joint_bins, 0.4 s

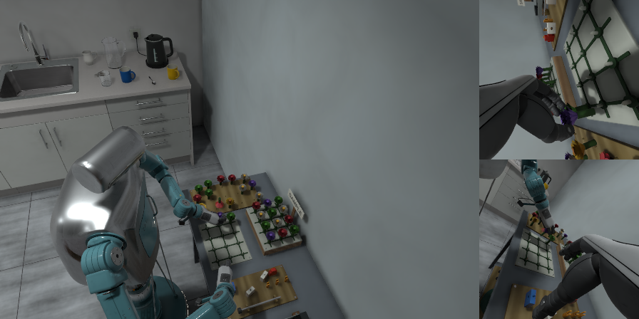R joints 28 49 -30 105 94 -66 -53, 413 -186 193, 5 25 -97, 19 95 26, 96, tips 15 -12 123, 21 106 124, 4 106 125. L joints 17 34 -62 116 -30 -76 16, 415 190 90, 47 61 -65, -79 61 0, 30, tips 15 -22 124, 21 -69 125, 5 -63 125. Torso joints 427. Base. Camera 343 -749 1424, 11 70 -70, 99 -9 6

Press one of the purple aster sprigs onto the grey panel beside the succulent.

128 128 128 128 128 128 128 255 128 128 128 128 128 128 128 128 128 126 127 127 126 123 130 131 39 128 128 128 128 128 128 128 128 128 128 128 128 128
